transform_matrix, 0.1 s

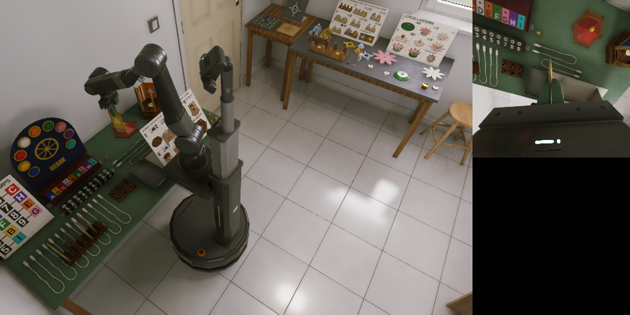R 480 89 339, 0 1 -100, 39 -92 -1, 3. Base. Camera -686 750 1469, 33 -53 -78, -84 -54 1
matrix: 0.922 0.388 -0.002 0.480 0.388 -0.922 0.010 0.089 0.002 -0.010 -1.000 0.339; gripper: 0.003
base: 0.000 0.000 0.000

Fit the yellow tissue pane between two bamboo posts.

matrix: 0.904 0.428 0.001 0.501 0.428 -0.904 0.003 0.030 0.002 -0.002 -1.000 0.341; gripper: 0.000
